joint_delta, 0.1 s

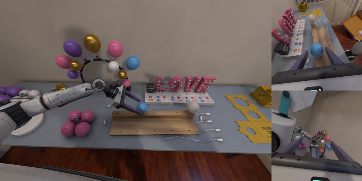R joints 7 42 64 142 -43 85 -20, 241 -210 511, 40 91 -7, 90 -37 25, 128. L joints 54 47 -68 100 -80 50 -47, 471 45 141, 9 -76 -64, -99 -12 0, 78. Torso joints 386. Base. Head 9 45. Camera 150 13 598, 70 11 -71, 16 -99 0

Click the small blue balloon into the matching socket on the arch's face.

L493465485480470478515500 B500500500
